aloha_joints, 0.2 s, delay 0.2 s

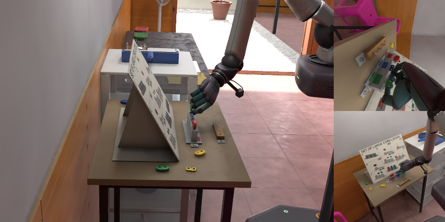R joints -9 52 -3 120 -53 -57 -56, 508 174 838, 77 15 -62, -21 98 -2, 14, tips 18 27 107, 18 66 108, 6 45 65, -10 42 58, -22 41 52. Torso joints 696. Base. Camera 359 1542 1373, 15 -92 -37, -98 -18 4
[-0.161, 0.903, -0.060, 2.102, -0.924, -0.988, -0.979, 0.14, 0.018, 0.027, 0.107, 0.018, 0.066, 0.108, 0.006, 0.045, 0.065, -0.010, 0.042, 0.058, -0.022, 0.041, 0.052, 0.696, 0.000, 0.000, 0.000]

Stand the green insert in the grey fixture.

[-0.157, 0.918, -0.059, 2.089, -0.931, -0.987, -0.970, 0.00, 0.018, 0.029, 0.106, 0.019, 0.062, 0.107, 0.006, 0.045, 0.064, -0.010, 0.043, 0.057, -0.021, 0.041, 0.052, 0.696, 0.000, 0.000, 0.000]
